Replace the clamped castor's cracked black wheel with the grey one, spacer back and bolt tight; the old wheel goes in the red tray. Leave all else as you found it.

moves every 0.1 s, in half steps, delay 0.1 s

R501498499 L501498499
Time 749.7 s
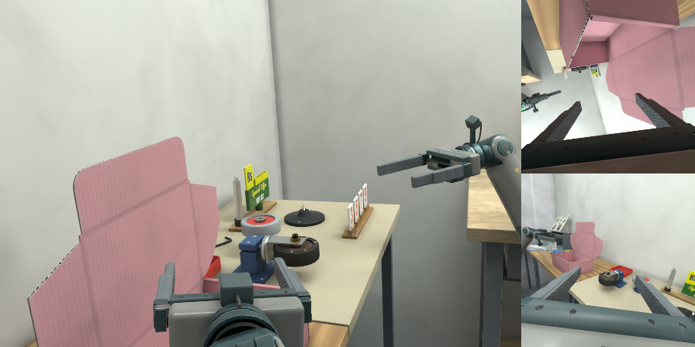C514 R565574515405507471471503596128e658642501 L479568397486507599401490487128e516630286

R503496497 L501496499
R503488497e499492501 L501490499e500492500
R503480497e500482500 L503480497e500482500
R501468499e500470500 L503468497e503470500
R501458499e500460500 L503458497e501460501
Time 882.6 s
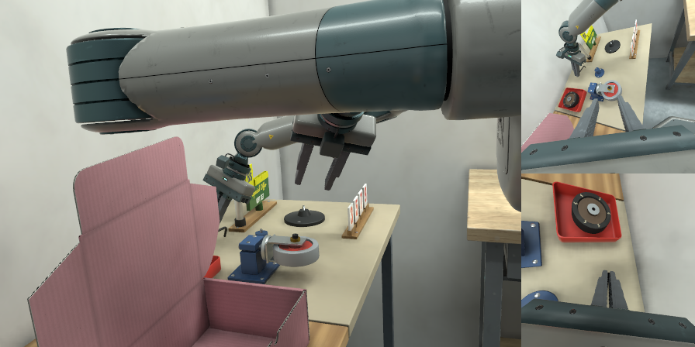C514 R450614548449585488428466561005e568536552 L516562471481575564596527497044e461505378

R503524500
R504524498
R502522497
R501516496
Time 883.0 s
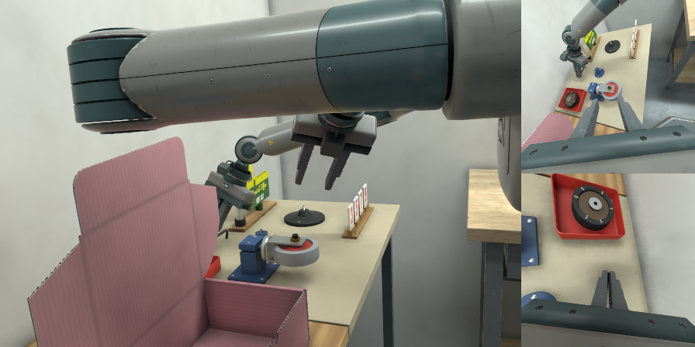C514 R451619549449586488428466561005e567538551 L516562471481575564596527497044e461505378

hold
hold
hold
R502498497
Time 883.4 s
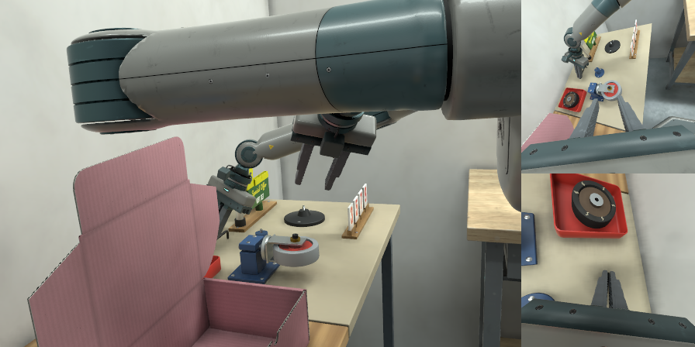C514 R451621549449586489428466561005e567539550 L516562471481575564596527497044e461505378

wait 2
R501498498499500502510
hold
R504498495
hold
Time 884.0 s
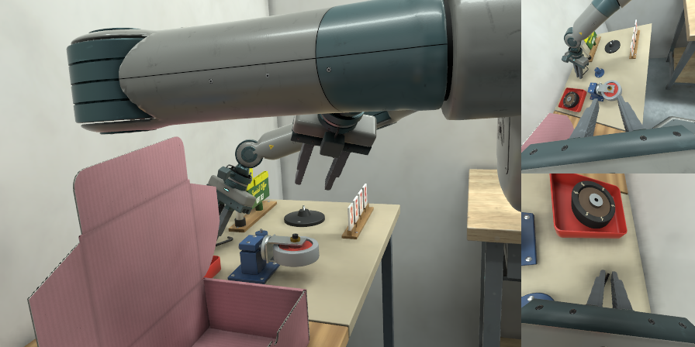C514 R450621549449585488429466561015e567539550 L516562471481575564596527497044e461505378

R502496497500500500512
R504492495
R506482495501500498500
R506462495503502500500
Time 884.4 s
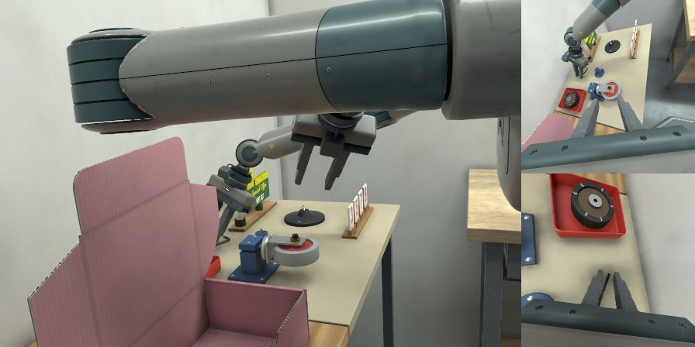C514 R450620549448585488429465561026e568539550 L516562471481575564596527497044e461505378

R509434494512508501500
R520412493523514503500
R530398490535520504540 L502498497502498501540
R536392490541524506540 L502498497502498501540
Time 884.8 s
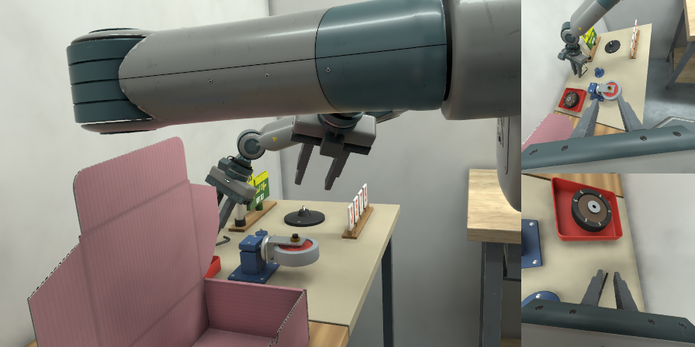C514 R452613548448585494431462561027e570535553 L516562471481575564596527497044e461505378

R536398490541526506540 L502498497500500500540
R529410492535524507540 L501498496500500500540
R522434494526518505540 L500498497500500500532
R512460497516510502525
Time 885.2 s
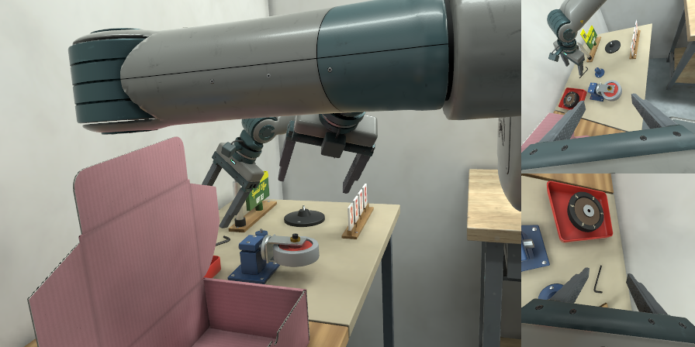C514 R458597547446582520440447560103e575528557 L516562471481574564596527498123e461505378

hold
hold
hold
hold
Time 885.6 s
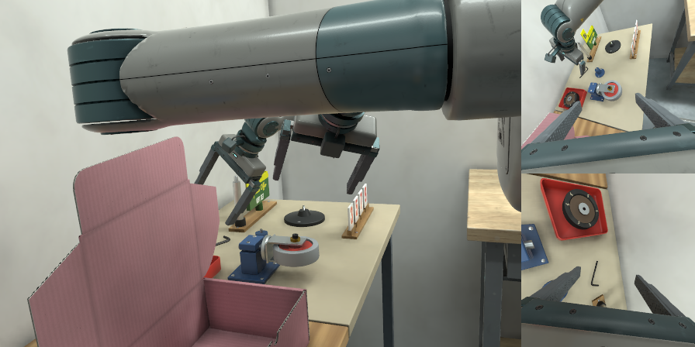C514 R459592547447580528444442559128e575527557 L516562471481574564596527498127e461505378

hold
hold
hold
hold
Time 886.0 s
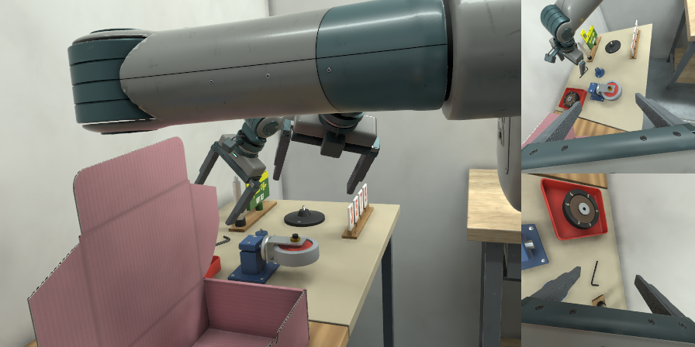C514 R459592547447580528444442559128e575527557 L516562471481574564596527498127e461505378

hold
hold
hold
hold
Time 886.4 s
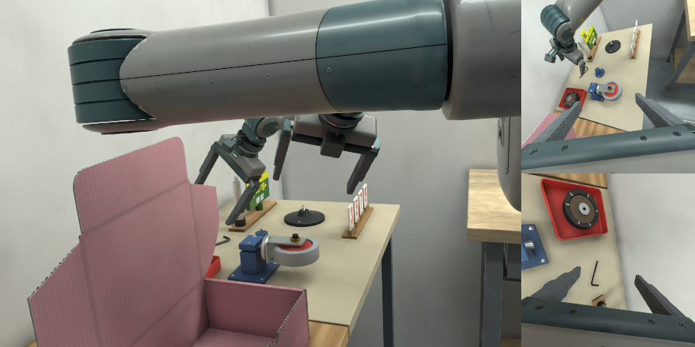C514 R459592547447580528443442559128e575527557 L516562471481574564596527498127e461505378

done
